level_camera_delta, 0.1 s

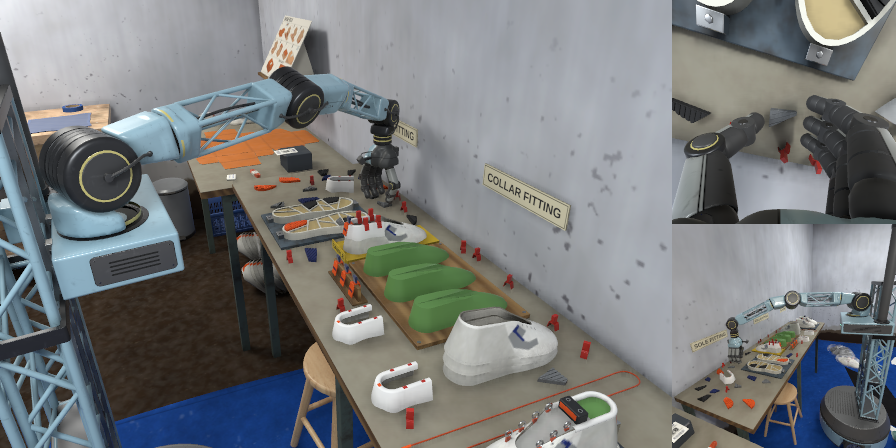R 135 672 1611, -1 100 -1, -55 0 83, 53, tips 0 -39 176, 30 37 178, 0 37 178, -30 37 178. Base. Camera 717, -1 44 90, 100 3 0

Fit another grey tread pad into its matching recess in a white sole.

R501506500500500500499t500500500i500499500m500500500r500500500 B500500500
